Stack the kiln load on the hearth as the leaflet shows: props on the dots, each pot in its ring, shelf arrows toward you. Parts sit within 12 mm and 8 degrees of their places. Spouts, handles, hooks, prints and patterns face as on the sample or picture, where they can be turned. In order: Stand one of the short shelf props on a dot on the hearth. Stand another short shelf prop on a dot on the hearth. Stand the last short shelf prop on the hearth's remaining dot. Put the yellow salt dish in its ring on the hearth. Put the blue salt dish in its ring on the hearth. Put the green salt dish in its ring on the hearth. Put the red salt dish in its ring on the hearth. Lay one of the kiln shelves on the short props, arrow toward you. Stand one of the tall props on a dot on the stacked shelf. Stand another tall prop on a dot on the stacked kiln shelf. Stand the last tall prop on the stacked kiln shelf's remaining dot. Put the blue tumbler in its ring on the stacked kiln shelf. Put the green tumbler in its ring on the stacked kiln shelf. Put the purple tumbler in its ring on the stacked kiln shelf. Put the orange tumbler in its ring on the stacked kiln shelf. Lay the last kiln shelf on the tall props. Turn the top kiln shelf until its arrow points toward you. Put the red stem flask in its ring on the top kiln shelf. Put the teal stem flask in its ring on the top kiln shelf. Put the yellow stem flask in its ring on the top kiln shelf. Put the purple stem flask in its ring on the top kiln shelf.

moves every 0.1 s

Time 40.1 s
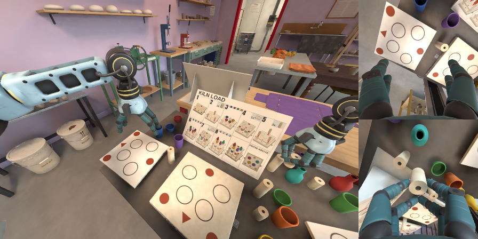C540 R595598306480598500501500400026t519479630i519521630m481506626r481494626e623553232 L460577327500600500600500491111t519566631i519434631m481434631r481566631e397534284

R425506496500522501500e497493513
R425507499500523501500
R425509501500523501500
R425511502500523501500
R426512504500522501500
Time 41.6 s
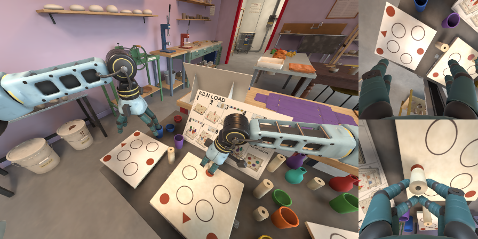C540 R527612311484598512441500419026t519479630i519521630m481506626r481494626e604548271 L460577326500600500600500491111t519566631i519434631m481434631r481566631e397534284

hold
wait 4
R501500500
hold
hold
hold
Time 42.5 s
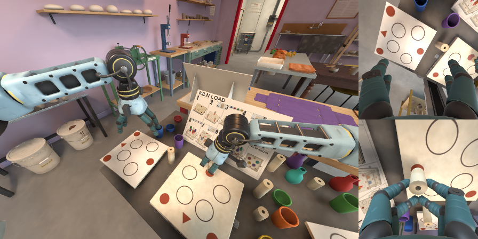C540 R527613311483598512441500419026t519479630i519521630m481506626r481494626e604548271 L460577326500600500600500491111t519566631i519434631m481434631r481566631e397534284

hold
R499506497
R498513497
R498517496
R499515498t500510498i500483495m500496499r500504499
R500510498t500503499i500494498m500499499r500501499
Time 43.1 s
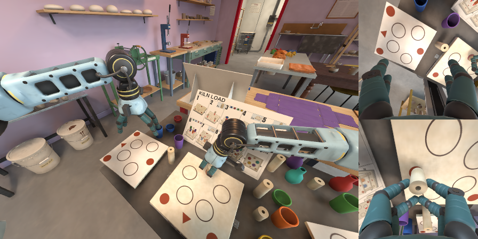C540 R526617311484598512441500419026t519479630i519521631m481506626r481494626e603550271 L460577326500600500600500491111t519566631i519434631m481434631r481566631e397534284

Rt500499500i500501500m500501500r500499500
Rt500497500i500503500m500503500r500497500
Rt500496500i500505500m500505501r500495501
Rt500491500i500509500m500516503r500484503
Rt500493500i500506500m500518504r500482504
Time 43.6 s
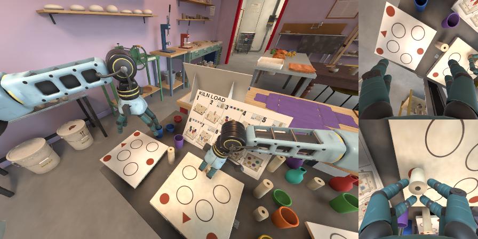C540 R526619311483598512441500419037t519473631i519527631m481513627r481487627e603551272 L460577326500600500600500491111t519566631i519434631m481434631r481566631e397534284

Rt500497500m500516503r500484503
Rm500510502r500490502
hold
R500497499m500503501r500497501
R500489499
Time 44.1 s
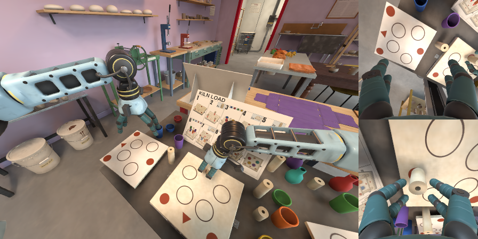C540 R526618311483598512441500419044t519470631i519530631m481529631r481471631e603551272 L460577326500600500600500491111t519566631i519434631m481434631r481566631e397534284

R501479499
R506470499
R515466498499499499500e508486489
R532468497498498497500e516487480
R548473495497498496500e524491470
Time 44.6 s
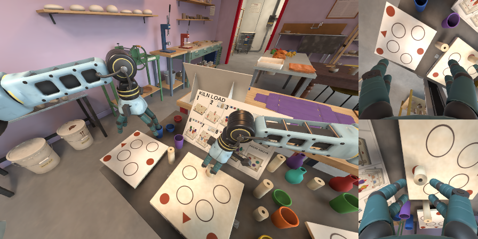C540 R530608310484598512442500419044t519470631i519530631m481530631r481470631e606547268 L460577326501600500600499491111t519566631i519434631m481434631r481566631e397534284

R561480494496498495500
R568486493496497494500
R571490493496497494500
R572493493496497493500
R572494492495497493500
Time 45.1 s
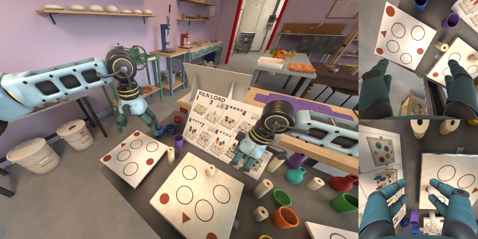C540 R556602308490599507445500416044t519470631i519530631m481530631r481470631e617548252 L460577326501600500600499491111t519566631i519434631m481434631r481566631e397534284

R573495492495497492500
R573495493495497492500
R573496493496497492500
R573496493496497492500
R573496492496497492500
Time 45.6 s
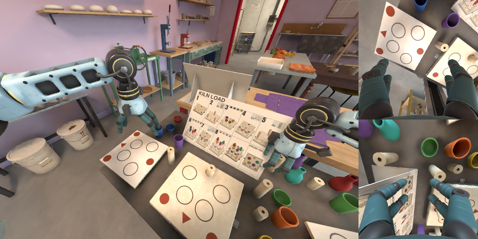C540 R582600306498600501448500414044t519470631i519530631m481530631r481470631e622551238 L460577326501600500600500491111t519566631i519434631m481434631r481566631e397534284

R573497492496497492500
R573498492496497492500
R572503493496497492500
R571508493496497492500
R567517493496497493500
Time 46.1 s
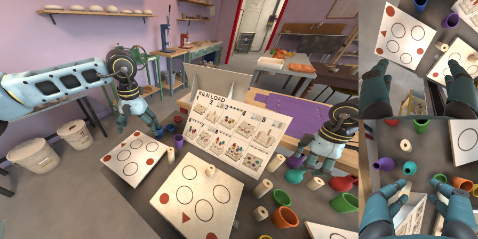C540 R614600303508600495452500412044t519470631i519530631m481530631r481470631e624554231 L460577327500600500600500491111t519566631i519434631m481434631r481566631e397534284

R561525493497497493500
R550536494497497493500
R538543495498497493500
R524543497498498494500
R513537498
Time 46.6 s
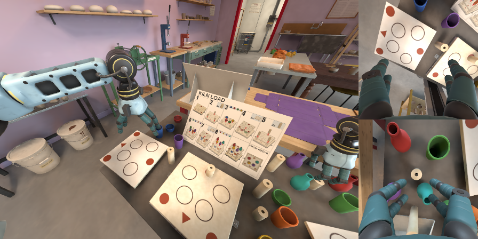C540 R633613301516598492456500410044t519470631i519530631m481530631r481470631e624556229 L460577327500600500600500491111t519566631i519434631m481434631r481566631e397534284

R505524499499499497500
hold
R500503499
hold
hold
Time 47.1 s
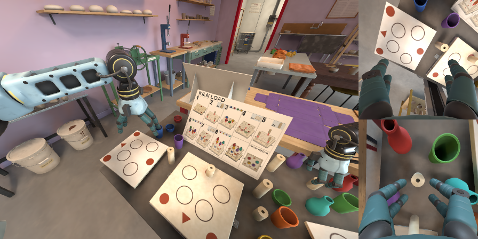C540 R635620301519598491457500410044t519470631i519530631m481530631r481470631e624557230 L460577326500600500600500491111t519566631i519434631m481434631r481566631e397534284

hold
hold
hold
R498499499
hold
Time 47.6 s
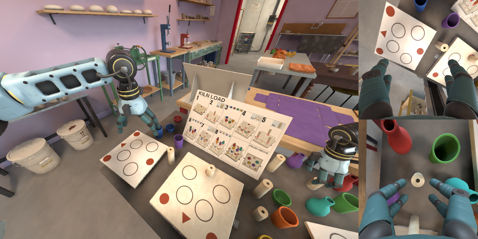C540 R635620301519598491457500410044t519470631i519530631m481530631r481470631e624557230 L460577327500600500600500491111t519566631i519434631m481434631r481566631e397534284

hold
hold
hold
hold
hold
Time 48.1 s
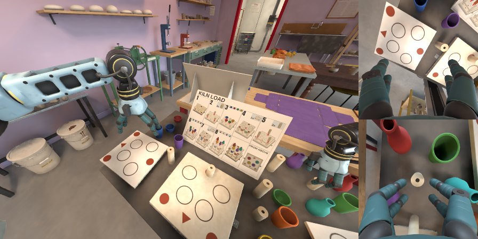C540 R635620301519598491456500410044t519470631i519530631m481530631r481470631e624557230 L460577327500600500600500491111t519566631i519434631m481434631r481566631e397534284

hold
R499508500
R499517500
R499524500
R499525499
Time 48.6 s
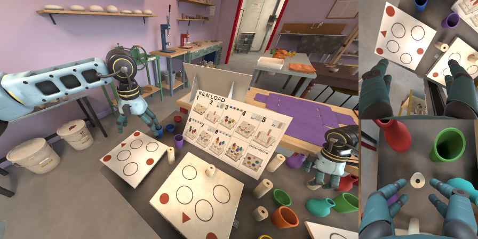C540 R635624301519598491456500410044t519470631i519530631m481530631r481470631e624557231 L460577327500600500600500491111t519566631i519434631m481434631r481566631e397534284

R499521499t500504500i500494499m500494499r500506499
R499515499t500503500i500497500m500497500r500503500
R499508499t500505500i500492499m500492499r500508499
Rt500500501i500500501m500500501r500500501
hold
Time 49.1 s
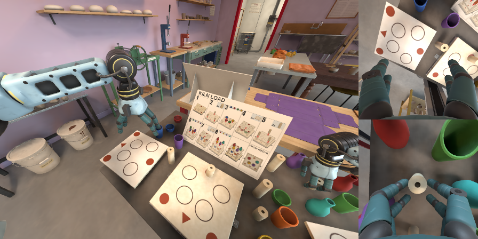C540 R635630301519598491456500410034t519474631i519524630m481524631r481476631e624558231 L460577326500600500600500491111t519566631i519434631m481434631r481566631e397534284

Rt500505500i500497500m500496500r500504500
Rt500511500i500495500m500495500r500505500
Rt500506500m500494500r500506500
Rt500499500i500501500m500495500r500505500
Rm500495500r500505500
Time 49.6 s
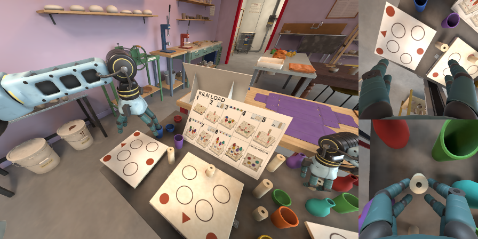C540 R635630301519598491456500410030t519478632i519524631m481520631r481480631e624558231 L460577326500600500600500491111t519566631i519434631m481434631r481566631e397534284

Rt500509498i500492498m500493498r500507498
Rt500515496i500483495m500487495r500513495
Rt500518494i500477492m500482492r500518492
R499498499t500515494m500486493r500514493
R499488499500501500500t500515494i500475491m500491496r500509496
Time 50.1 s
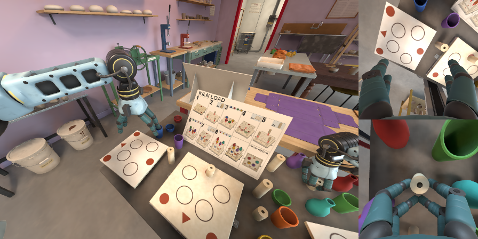C540 R635630301519598491456500410026t519482631i519524631m481506626r481494626e624558231 L460577326500600500600500491111t519566631i519434631m481434631r481566631e397534284

R498476499
R495459498500503500500t500515495i500476492m500493497
R491447496500505500500
R484442493500506500500
R476444490500507500500
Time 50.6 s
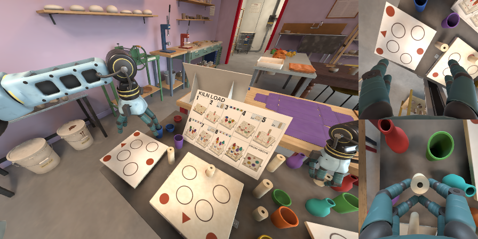C540 R632615300518598491453500412026t519482631i519524631m481506627r481494627e624557229 L460577326500600500600500491111t519566631i519434631m481434631r481566631e397534284

R467451487500507500500
R459459483500507500500
R450469480499507500500
R443478478499507500500
R437488475499508500500
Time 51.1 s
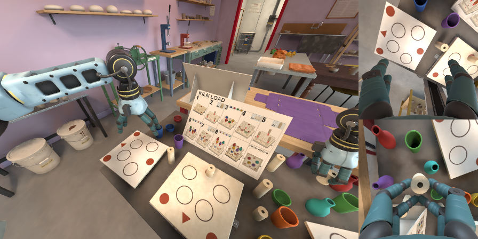C540 R616600294518598489445501417026t519482631i519524631m481506627r481494627e624555226 L460577327500600500600500491111t519566631i519434631m481434631r481566631e397534284

R433496474499509500500
R430502474499509501500
R429505474499509501500
R428506476499509501500e497494523
R427507478499509501500e495492532
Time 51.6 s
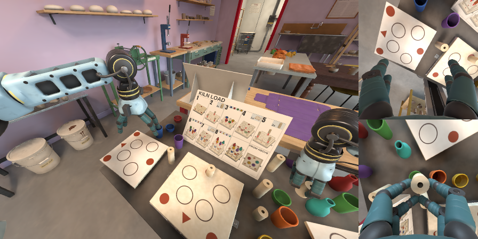C540 R589600285517598487435501424026t519482631i519524631m481506627r481494627e624555230 L460578327500600500600500491111t519566631i519434631m481434631r481566631e397534284

R426507481499509501500e491490543
R425508484499510501500e487488551
R425507487500510501500
R424507489500510501500t500513495i500476491r500506497
R424507492500509501500
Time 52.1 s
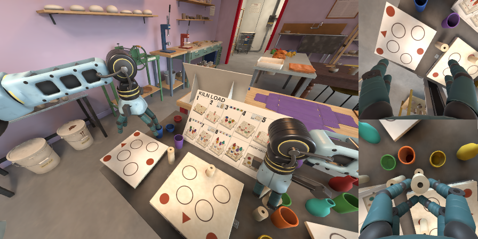C540 R560603279515598485426501433026t519482631i519524631m481506627r481494627e618550250 L460578327500600500600500491111t519566631i519434631m481434631r481566631e397534284

R423508495499509501500
R423508499500509502500
R423508502500509502500
R424507505500509502500t500514495i500475490r500507496e437498553
R424507508500509502500e434498546
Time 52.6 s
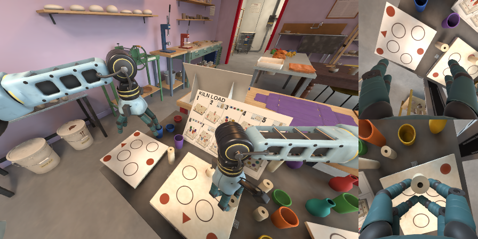C540 R530606279513598483419501442026t519482631i519524631m481506627r481494627e598548276 L460578326500600500600500491111t519566631i519434631m481434631r481566631e397534284

R425507511500509501500
R425508512500509501500
R425508513500509501500
R426509513501509502500
R429510512501508502500
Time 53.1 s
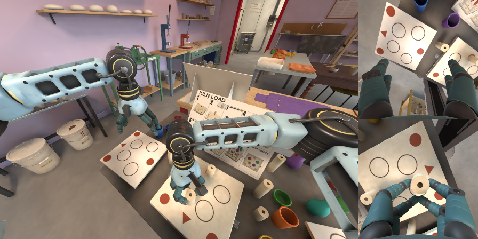C540 R504608284512597481413501451026t519482631i519524631m481506627r481494626e571548289 L460578326500600500600500491111t519566631i519434631m481434631r481566631e397534284

R434512511501507502500
R449514508501506502500
R465515505
R482512502
hold
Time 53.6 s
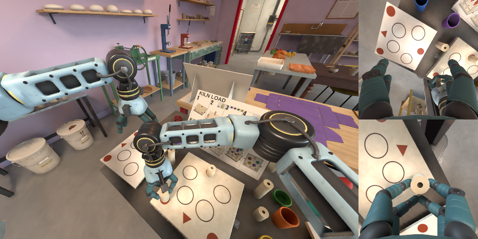C540 R483614288509598481409501459026t519482631i519524631m481506627r481494626e553552291 L460578326501600500600499491111t519566631i519434631m481434631r481566631e398534284

R498502500
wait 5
R502500499
hold
hold
hold
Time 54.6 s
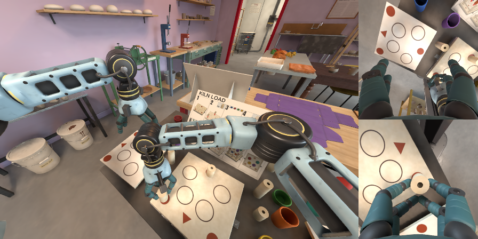C540 R481615289508598481409500459026t519482631i519524631m481506627r481494626e552552291 L460578326501600500600499491111t519566631i519434631m481434631r481566631e398534284

R502506499
R503513499
R503516499
R502515499t500510497i500481494m500495498r500505498
Rt500503499i500493498m500498499r500502499
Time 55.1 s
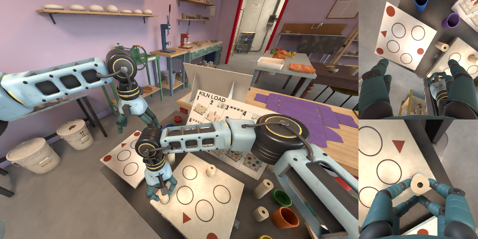C540 R482619289508598481409500459026t519482631i519524631m481506627r481494627e553554291 L460578326501600500600499491111t519566631i519434631m481434631r481566631e398534284

Rt500499500i500501500m500501500r500499500
R501501499t500497500i500503500m500503500r500497500
Rt500496500i500505500m500505500r500495500
Rt500489500i500512500m500517503r500483503
Rt500491500i500508500m500518504r500482504
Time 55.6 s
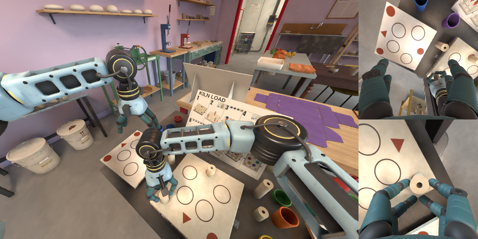C540 R482621289508598481409500459038t519475631i519529631m481513628r481487628e552555291 L460578326501600500600499491111t519566631i519434631m481434631r481566631e398534284

Rt500495500i500502500m500516503r500484503
Ri500497500r500490502
Rm500505501
R501498499
R501489499m500502500r500498500
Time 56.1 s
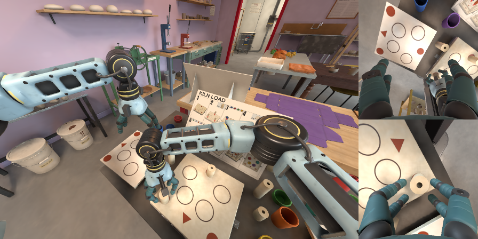C540 R482621289508598481409500459045t519470631i519531631m481529631r481471631e552555291 L460578326501600500600499491111t519566631i519434631m481434631r481566631e398534284

R502479499
R508473499
R518472499501500500500 L503500498t500494500i500506500m500506500r500494500
R536476499502500501500 L511503498500502500500t500488500i500512500m500512500r500488500
R553480500503500501500t500494500i500505500m500506500r500494500 L523507498500504500500t500488500i500512500m500512500r500488500
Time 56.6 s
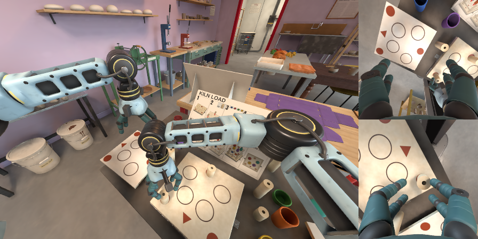C540 R487612289508598482409500459044t519470631i519531631m481530631r481470631e558550291 L461578326501600500600499491104t519560631i519439631m481439631r481561631e398534284

R566485500503500501500t500491500i500508500m500509500r500491500 L540514497500507500500t500489500i500511500m500511500r500489500
R573488500504500501500 L555519497500510500500t500489500i500511500m500511500r500489500
R576491500504500502500 L565523496500512500500t500489500i500511500m500511500r500489500
R577492500504500502500 L569525496500513500500t500489500i500511500m500511500r500489500
R577493499504500501500 L570526495501514500500t500489500i500511500m500511500r500489500e557504524
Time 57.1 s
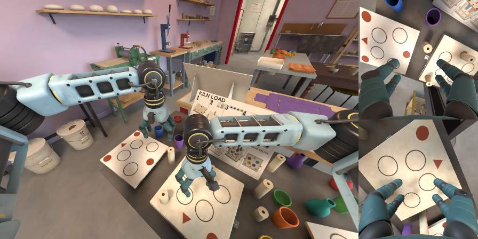C540 R514607289505599488409499459060t519461631i519538631m481538631r481462631e586547283 L481585325500600499597500478069t519542631i519456631m481456631r481544631e412535293

R576493499504500501500 L571526495501515500500t500489500i500511500m500511500r500489500e560505520
R576493499504499501500 L571526495501515499500t500495500i500511500m500511500r500489500
R576493499504499501500i500501500 L571526495500515499500t500495500i500505500m500505500r500495500
R576493500504500501500 L571526495500515499500t500499500i500501500m500501500r500499500
R576493500504500501500 L570526495501515499500t500494499i500506499m500506499r500494499
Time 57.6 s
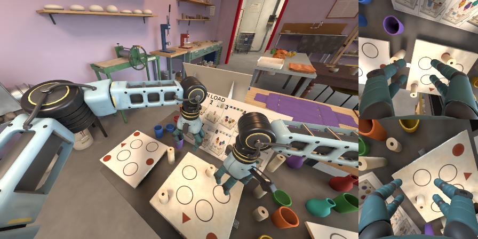C540 R544604290502600494409499459061t519461631i519539631m481538631r481461631e612548261 L509596324499600499591500458048t519532631i519467632m481467632r481533632e437538300

R575493500504500501500 L569526495501514499500t500499499i500501499m500501499r500499499
R571493499504500500500 L566524495501513499500t500495499i500508499m500508499r500492499
R559494499503500500500 L555520496501511499500t500501500i500500501m500500501r500500501
R545495499502500500500 L542515497501508499500i500499500m500499500r500501500
R527497500 L524509498
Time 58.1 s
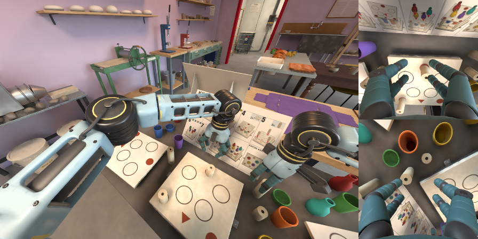C539 R569601290499600499409499459061t519461631i519539631m481538631r481461631e622553236 L533605323499600499582500443041t519529631i519471631m481471631r481529631e461545297

R513498500501500499500 L511505499501502499500
hold
L499500500
hold
hold
hold
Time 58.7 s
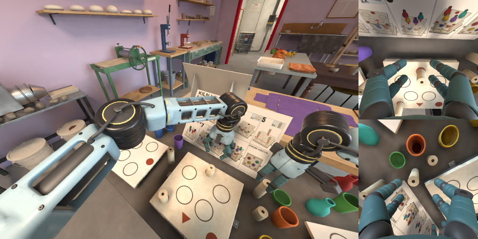C540 R573601290500600500409500459061t519461631i519539631m481538631r481461631e623554233 L536606323500600500581500442044t519530631i519470631m481470631r481530631e464547296

hold
R497500499 L498499499
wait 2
L498499499
hold
R499499499
L499499499
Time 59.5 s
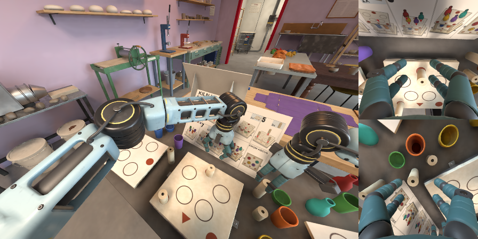C540 R573601290500600500409500459061t519461631i519539631m481538631r481461631e623554233 L536606323500600500581500442044t519530631i519470631m481470631r481530631e464546296

B500501498
B500504490
B500508479
B499513468
B499517458
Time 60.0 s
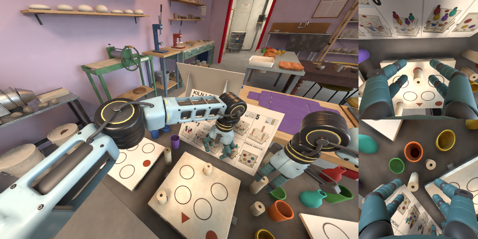C540 R573601290500600500409500459061t519461631i519539631m481538631r481461631e623553235 L536606322500600500581500442044t519530631i519470631m481470631r481530631e463546296

B500522448
B500525438
B500528431
B500530425
B501532421
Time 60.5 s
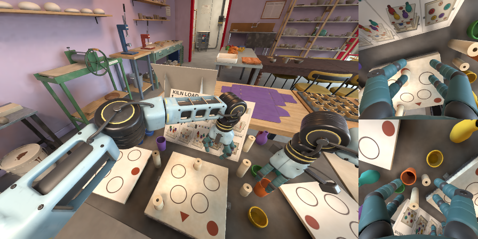C540 R573601290500600500409500459061t519461631i519539631m481538631r481461631e624554237 L536606323500600500581500442044t519530631i519470631m481470631r481530631e463546295

B501533418
B501533417
B500533417
B500533418
B500532421
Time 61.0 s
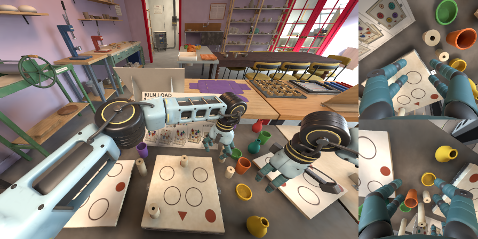C540 R573601290500600500409500459061t519461631i519539631m481538631r481461631e623554233 L536606323500600500581500442044t519530631i519470631m481470631r481530631e464546296

B500530426
B500527433
B500524440
B500520449
B500517459
